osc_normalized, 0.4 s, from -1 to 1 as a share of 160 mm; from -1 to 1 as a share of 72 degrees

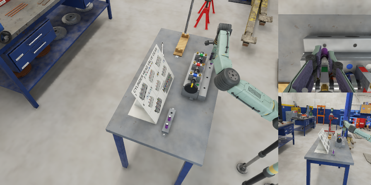R 737 -216 135, 0 0 -100, -34 94 0, 14. Base. Camera 430 861 1107, 42 -44 -80, -75 -66 -3

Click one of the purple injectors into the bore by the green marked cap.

[0.000, -0.001, -0.175, 0.000, 0.000, 0.000, 0.87, 0.000, 0.000, 0.000]
